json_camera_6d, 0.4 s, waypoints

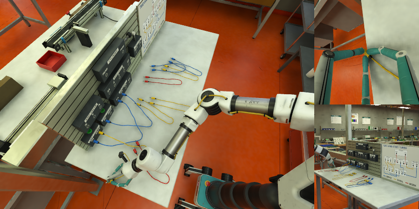R -232 386 794, -69 55 48, 64 15 76, 8, tips 0 -13 199, 8 2 196, -10 2 197. Base. Camera 899, 2 -49 -87
{"arm": {"position": [-0.232, 0.386, 0.794], "rotation": [-0.343, -0.825, 0.449, 0.637, 0.147, 0.757], "gripper": 0.008, "thumb": [0.000, -0.013, 0.199], "index": [0.008, 0.002, 0.196], "middle": [-0.010, 0.002, 0.197]}, "base": [0.000, 0.000, 0.000]}

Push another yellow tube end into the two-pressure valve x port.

{"arm": {"position": [-0.232, 0.386, 0.793], "rotation": [-0.343, -0.825, 0.448, 0.637, 0.147, 0.757], "gripper": 0.000, "thumb": [0.000, -0.013, 0.199], "index": [-0.008, -0.003, 0.190], "middle": [0.006, -0.002, 0.191]}, "base": [0.000, 0.000, 0.000]}
